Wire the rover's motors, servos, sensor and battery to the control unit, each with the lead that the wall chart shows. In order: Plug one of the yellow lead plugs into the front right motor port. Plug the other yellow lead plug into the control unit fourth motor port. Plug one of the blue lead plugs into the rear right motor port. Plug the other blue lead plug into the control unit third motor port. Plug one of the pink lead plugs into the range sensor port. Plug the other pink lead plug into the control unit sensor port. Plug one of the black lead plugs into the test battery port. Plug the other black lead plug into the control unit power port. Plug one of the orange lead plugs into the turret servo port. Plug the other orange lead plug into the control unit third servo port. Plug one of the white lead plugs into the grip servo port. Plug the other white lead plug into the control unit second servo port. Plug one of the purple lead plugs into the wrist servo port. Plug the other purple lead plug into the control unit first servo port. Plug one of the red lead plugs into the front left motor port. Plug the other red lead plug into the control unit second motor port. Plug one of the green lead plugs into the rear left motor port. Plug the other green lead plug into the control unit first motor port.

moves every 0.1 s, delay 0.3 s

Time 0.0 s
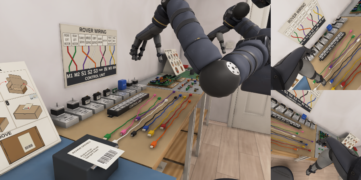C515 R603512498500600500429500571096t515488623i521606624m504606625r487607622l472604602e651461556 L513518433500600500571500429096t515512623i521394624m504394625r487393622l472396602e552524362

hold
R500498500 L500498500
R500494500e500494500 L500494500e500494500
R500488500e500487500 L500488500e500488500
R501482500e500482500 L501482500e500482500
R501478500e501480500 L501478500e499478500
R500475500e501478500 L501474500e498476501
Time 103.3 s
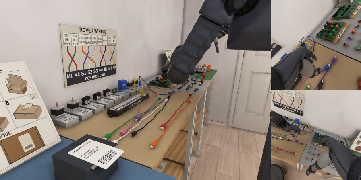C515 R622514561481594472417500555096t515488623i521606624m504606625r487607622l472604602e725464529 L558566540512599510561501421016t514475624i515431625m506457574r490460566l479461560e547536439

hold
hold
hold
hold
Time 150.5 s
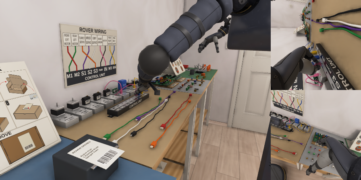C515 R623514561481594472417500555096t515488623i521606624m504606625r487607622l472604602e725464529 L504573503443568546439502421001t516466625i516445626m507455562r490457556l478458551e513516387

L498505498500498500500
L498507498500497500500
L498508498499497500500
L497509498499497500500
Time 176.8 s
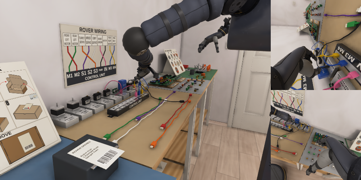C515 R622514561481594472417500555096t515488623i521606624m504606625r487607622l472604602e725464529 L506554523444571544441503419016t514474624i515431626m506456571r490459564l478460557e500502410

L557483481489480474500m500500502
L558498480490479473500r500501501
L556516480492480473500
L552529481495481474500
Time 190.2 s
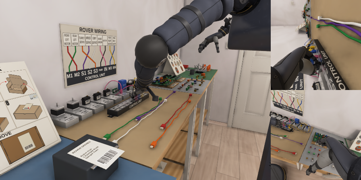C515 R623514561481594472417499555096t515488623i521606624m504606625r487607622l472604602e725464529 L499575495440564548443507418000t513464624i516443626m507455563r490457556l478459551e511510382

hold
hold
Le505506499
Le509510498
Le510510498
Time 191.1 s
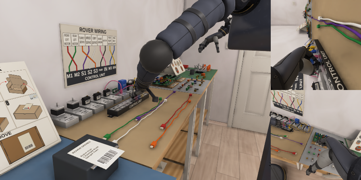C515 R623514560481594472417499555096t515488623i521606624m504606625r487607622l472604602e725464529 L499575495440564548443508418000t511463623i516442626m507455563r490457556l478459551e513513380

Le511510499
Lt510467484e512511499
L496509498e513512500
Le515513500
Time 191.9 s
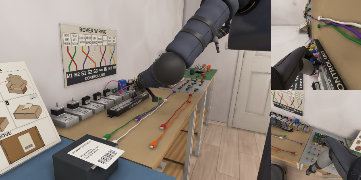C515 R623514561481594472417499555096t515488623i521606624m504606625r487607622l472604602e725464529 L499575495440564548443508418000t512463623i516442626m507455563r490457556l478459551e523521378

Le530521507
Le533522510
Le536522514
Lt509470486i507533483e539522518
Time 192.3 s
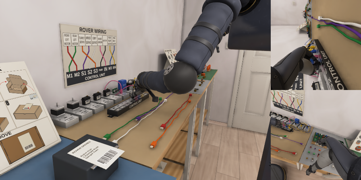C515 R623514561481594472417499555096t515488623i521606624m504606625r487607622l472604602e725464529 L499575495440564548443508418000t512463623i516442626m507455563r490457556l478459551e536530379

L497508499497500500500t504486495i503516494e528516516
L497507500496501501500t500501500i500500499e510507509
L498506501496503502500t500502500i500499500e499501504
L498503502496503502500t501503500i500498500
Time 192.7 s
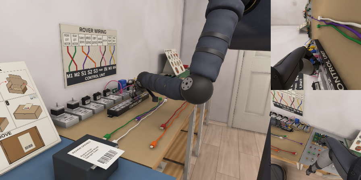C515 R623514561481594472417499555096t515488623i521606624m504606625r487607622l472604602e725464529 L499575495440564548443508418000t512463623i516442626m507455563r490457556l478459551e550538385

L499498501t501504500i500498500
L501499500499501501500t501505500i499496499m500501503r500502502l500501502
L504496498t502504501m500500504r500501504l500502505
L507491495499501500500i500498500m500500504r500501503l500501504
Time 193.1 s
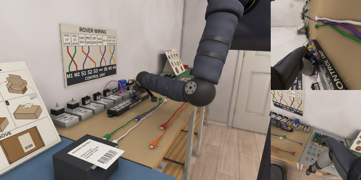C515 R622514561481594472417500555096t515488623i521606624m504606625r487607622l472604602e725464529 L498577495440565547440503420003t512465623i515439626m507455563r490457556l478459551e549539386

L514479489499501500500i500501500m500500507r500501506
L523466482499501501500t501500500i500501500l501500502
L529458473498503500500m499500505r500500504e514492471
L531455465497505498500r500500502l500500502e508486465
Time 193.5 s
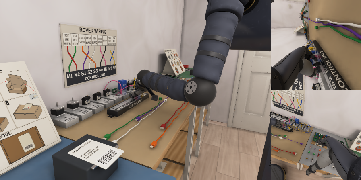C515 R622514561481594472417500555096t515488623i521606624m504606625r487607622l472604602e725464529 L500575494440566546439501421010t514470624i515435626m507456567r490459560l478460555e549538385

L523461453494511494500l500500502e486471454
L513472441489519491500m500500501r500500501e465454447
L503483434484525489500e457445452
L499490432482528488500l500500501e461446464
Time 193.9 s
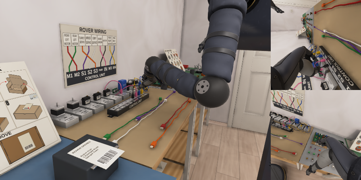C515 R623514561481594472417500555096t515488623i521606624m504606625r487607622l472604602e725464529 L511558483443567547436499423009t515470624i515436626m506456573r490460565l479460557e554535373

L497493432480529489500e467451475
L498494432479530491500e472457484
L498497433478530493500e475461489
L498501433478529495500e478464492
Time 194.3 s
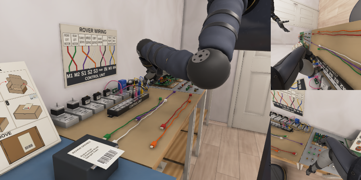C515 R622514560481594472417500555096t515488623i521606624m504606625r487607622l472604602e725464529 L515550456469583546414496449009t515470624i515436626m506456574r490460566l479461559e540514353

L498506433477529497500
L500510433477529499500
L501517435478528502500
L502524437478527504500e498484495
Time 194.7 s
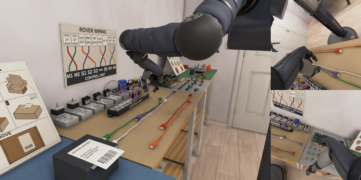C515 R622514561481594472417500555096t515488623i521606624m504606625r487607622l472604602e725464529 L516550423495597523400496496009t515470624i515436626m506456574r490460566l478461560e529495347

L501531447482523504500
L500536461487518503500
L500536477492511502500
L500531491496504501500
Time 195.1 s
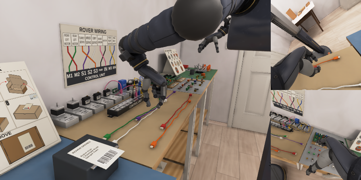C515 R622514561481594472417500555096t515488623i521606624m504606625r487607622l472604602e725464529 L516558396495600494407498536009t515470624i515436626m506456574r490460566l478461560e528488344

L500520499
L500508500
hold
hold
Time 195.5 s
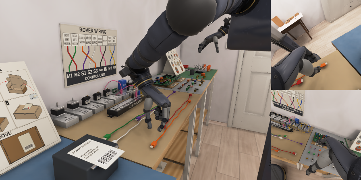C515 R622514561481594472417500555096t515488623i521606624m504606625r487607622l472604602e725464529 L516571387491599485412500548009t515470624i515436626m506456574r490460566l478461560e525487346

hold
hold
Le497497501
Le489487504
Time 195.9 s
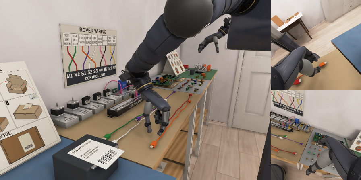C515 R622514561481594472417500555096t515488623i521606624m504606625r487607622l472604602e725464529 L516573387491598485412499548009t515470624i515436626m506456574r490460566l478461560e524488347

Le481478508
Le478474511
Le479476513
Le481477513
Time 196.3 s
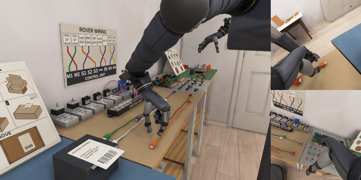C515 R622514561481594472417500555096t515488623i521606624m504606625r487607622l472604602e725464529 L516573387491598485412499548009t515470624i515436626m506456574r490460566l478461560e520483349

hold
hold
hold
L500500500
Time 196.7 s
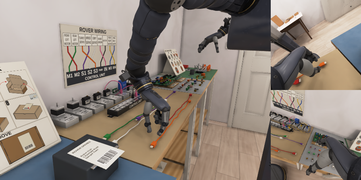C515 R622514561481594472417500555096t515488623i521606624m504606625r487607622l472604602e725464529 L516573387491598485412499548009t515470624i515436626m506456574r490460566l478461560e513475353

hold
Lt500504500i500497500
L501501501496500502500i500496500e492499509
L502503501492500504500e485499517
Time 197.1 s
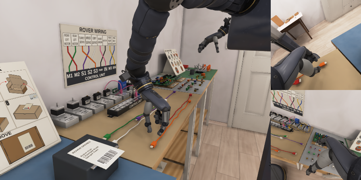C515 R622514561481594472417500555096t515488623i521606624m504606625r487607622l472604602e725464529 L516573387491599485412499548009t515470624i515436626m506456574r490460566l478461560e513474353

L501504501490500505500e488505515
L501504500488499506500e500522506
L502505500486499508500
L504507501485500508500
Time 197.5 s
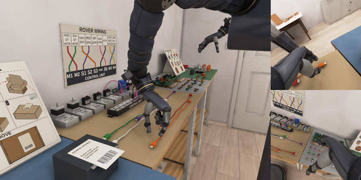C515 R622514561481594472417500555096t515488623i521606624m504606625r487607622l472604602e725464529 L516574387487596476412500548015t514474624i515432626m506456574r490460566l478461560e509475358

L503508501483500509500
L503511502481499510500e508542516
L503514502482499510500e503535521
L501516501486500508500e502527520
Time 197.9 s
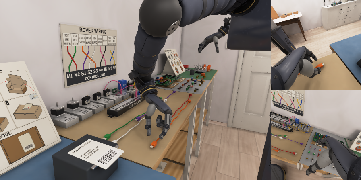C515 R622514560481594472417500555096t515488623i521606624m504606625r487607622l472604602e725464529 L517576386476586455412500547015t515474624i515432626m506456574r490460566l478461560e514493359

L501515500491500505500e502519516
L500509500496500502500e501510509
Le500503503
L501501500500500500500
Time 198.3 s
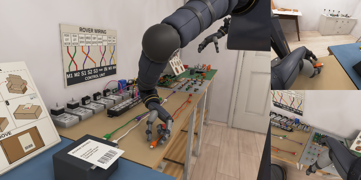C515 R622514561481594472417500555096t515488623i521606624m504606625r487607622l472604602e725464529 L517582386467571438411500546015t515474624i515432626m506456574r490460566l478461560e515505368

Lt500501501
L500500500
L500500499t499501500
Lt499494500i500505500
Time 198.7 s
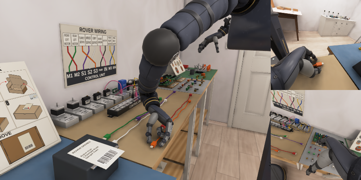C515 R622514561481594472417500555096t515488623i521606624m504606625r487607622l472604602e725464529 L517583386467570437411500546015t515474624i515432626m506456574r490460566l478461560e515506368

hold
Li500506500
Lt499494500i500506500
Lt499494500i500506500
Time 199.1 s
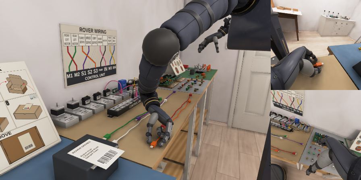C515 R622514561481594472417500555096t515488623i521606624m504606625r487607622l472604602e725464529 L517583386467570437411500546012t516472625i515435626m506456574r490460566l478461560e515505368

Lt499494500i501506500
Lt499497499i500503499
Lt499492497i501508497m500500499r500500499l501500499
Lt500486495i502513495m500500497r500500497l501500497
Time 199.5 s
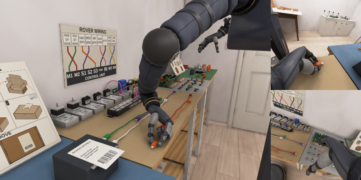C515 R622514561481594472417500555096t515488623i521606624m504606625r487607622l472604602e725464529 L517583386467570437411500546003t516466625i516441626m506456574r490460566l478461560e515505368

Lt500489496i502510496
Lt500493498i501506498m500500497r500500497l500500497
Lm500500497r500500497
Lm500500497l500500498
Li501507498m500500497r500500497l500499498
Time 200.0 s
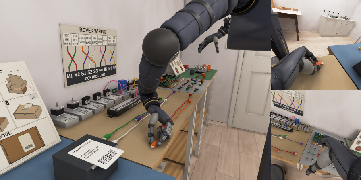C515 R622514561481594472417500555096t515488623i521606624m504606625r487607622l472604602e725464529 L517583386467571437411500546001t516465625i516442625m506456572r490460563l479460557e515505368

hold
Lm500500497r499499498l500499498
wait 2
L500498500e495495502
L500492500e491490502
L499486500e489485501
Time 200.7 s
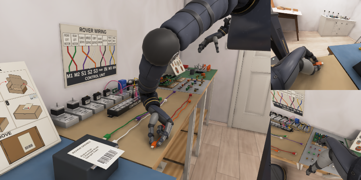C515 R622514561481594472417500555096t515488623i521606624m504606625r487607622l472604602e725464529 L517583386467571437411500546002t516466625i516442626m506456566r490459558l478459553e515505368

L499478500e486478500
L500476500e487477499
L500485500t501492498r500499500
Lm500500499r500499499
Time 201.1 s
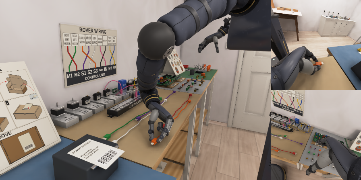C515 R622514561481594472417500555096t515488623i521606624m504606625r487607622l472604602e725464529 L517579386467571437411500547002t516466625i516442626m506456566r490459558l478459553e512502369

Lt501493498
hold
hold
L500491500
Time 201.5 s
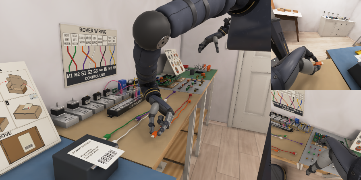C515 R622514561481594472417500555096t515488623i521606624m504606625r487607622l472604602e725464529 L517573386467571437411500546002t516465625i516442626m506456565r490458558l478459552e508496368

L500479500
L495467505503497499500
L488458511507493498500
L479452520512488497500t500492497i501508497
L472449527516484496500t501490497i502510497m500500499
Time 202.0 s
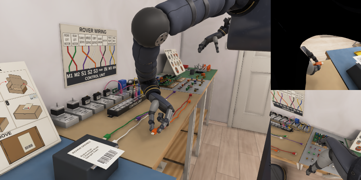C515 R622514561481594472417500555096t515488623i521606624m504606625r487607622l472604602e725464529 L517569386467571437411500546002t516465625i516442626m506456565r490458558l478459552e507492368

L467449532520480495500t501489496i502511496r500499499l500499499
L465451535522478496500t501487496i502512496m500499498
L462458537524477498500t502486496i502514495r500499499
L460466539526477500500t502485496
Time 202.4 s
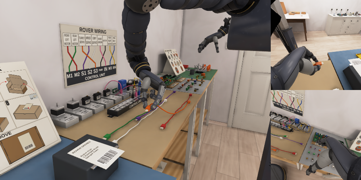C515 R622514561481594472417500555096t515488623i521606624m504606625r487607622l472604602e725464529 L510550394479581445405497532001t516465624i516442625m506456565r490458558l478459552e502470367

L460476539526476502500
L460485539526476504500r500500499
L461494539526476506500t501486495i502515495
L462499539526476508500
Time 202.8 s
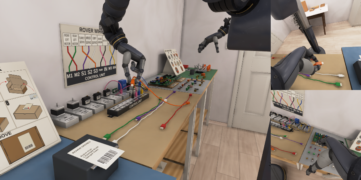C515 R623514561481594472417500555096t515488623i521606624m504606625r487607622l472604602e725464529 L493532413497597476400495494001t516465625i516442626m506455563r490457557l478458551e504448367

L463503539525476510500
L463505540524475512500
L464508541523475514500
L464511541522475515500
